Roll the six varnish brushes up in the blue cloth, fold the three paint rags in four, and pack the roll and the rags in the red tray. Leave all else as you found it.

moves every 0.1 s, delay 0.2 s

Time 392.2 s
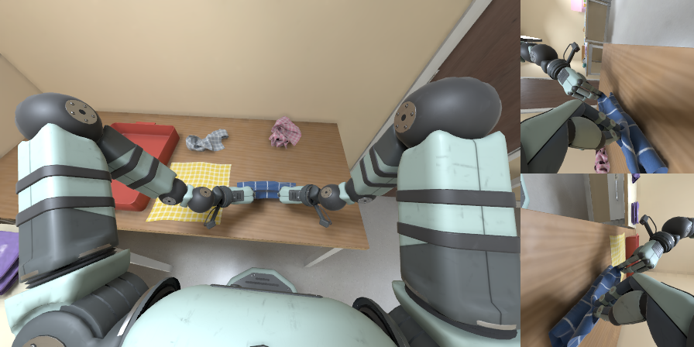C555 R524641322500582558400501498000t513531606i520540605m505541606r491536547e557533293 L489641322510581558401510503000t514465605i521457606m505461604r492464547e422544303 E505555

R500506491510500499500 L500507491511500499500
R500506492509500499500 L500506492510500499500e490536503
R501505493508500500500 L499505493508500499500e499529503
R501503495505500500500 L500503495505500500500e501517502
hold
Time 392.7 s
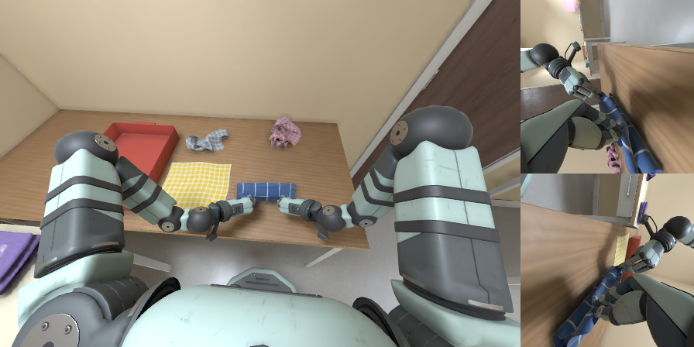C555 R524644318501569572400503498000t513531606i520540605m505541606r491536547e566546298 L489644318511569572401512504000t514465605i521457606m505461604r492464547e415564305 E505555

hold
hold
hold
R501500498 L501500497e521493510
R501500496 L500501495e543491517
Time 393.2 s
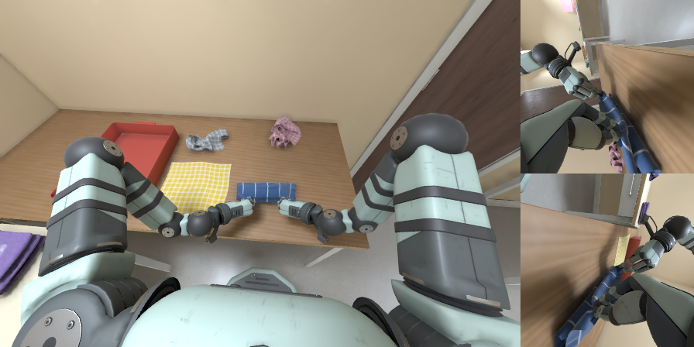C555 R524644317501567574400503498000t513531606i520540605m505541606r491536547e569550299 L488644317511567574401511505000t514465605i521457606m505461604r492464547e415568306 E505555

R501501495 L500501495e553493517
R501501495 L500500496e551496513
R500501495 L500500497500500500500e532499506
R500501495 L499500497e511500502
hold
